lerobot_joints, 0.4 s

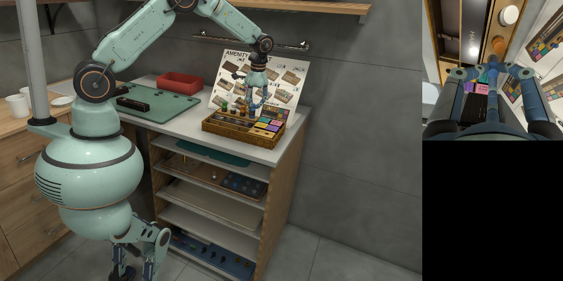R joints 38 39 78 8 58 -27, 452 -361 937, 1 2 -100, 96 -27 0, 16, tips 0 -16 147, 15 9 147, -13 8 147. Torso joints 265. Base. Camera -613 -718 1390, 77 40 -50, 47 -88 2
{"j1.pos": 38.4, "j2.pos": 38.7, "j3.pos": 77.8, "j4.pos": 7.6, "j5.pos": 57.6, "j6.pos": -26.8, "grip.pos": 11, "thumb_x.pos": 0.0, "thumb_y.pos": -15.8, "thumb_z.pos": 146.9, "index_x.pos": 15.1, "index_y.pos": 8.6, "index_z.pos": 146.6, "middle_x.pos": -12.9, "middle_y.pos": 7.5, "middle_z.pos": 146.7, "t1.pos": 265.1, "forward.pos": 0.0, "left.pos": 0.0, "turn_left.pos": 0.0}

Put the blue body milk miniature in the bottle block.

{"j1.pos": 38.4, "j2.pos": 39.4, "j3.pos": 78.1, "j4.pos": 7.7, "j5.pos": 56.7, "j6.pos": -26.8, "grip.pos": 1, "thumb_x.pos": 0.0, "thumb_y.pos": -10.4, "thumb_z.pos": 144.5, "index_x.pos": 8.5, "index_y.pos": 4.5, "index_z.pos": 142.9, "middle_x.pos": -6.8, "middle_y.pos": 4.3, "middle_z.pos": 144.3, "t1.pos": 265.1, "forward.pos": 0.0, "left.pos": 0.0, "turn_left.pos": 0.0}
